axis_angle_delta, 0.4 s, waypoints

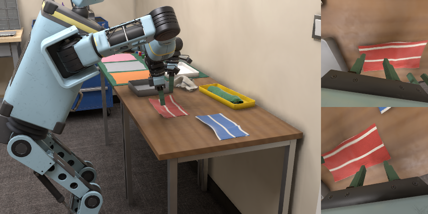R 445 -80 849, 15 2 -99, -24 -97 -6, 51. L 538 71 857, -7 -4 -100, -29 -95 6, 51. Base. Camera -27 -1586 1381, 28 90 -34, 95 -30 -1

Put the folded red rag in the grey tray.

right position: 0.8 7.4 -2.9; rotation: -0.23 0.07 0.97 14.3; gripper: 5.6
left position: 0.5 -7.2 -3.5; rotation: 0.21 0.22 0.95 17.6; gripper: 5.6
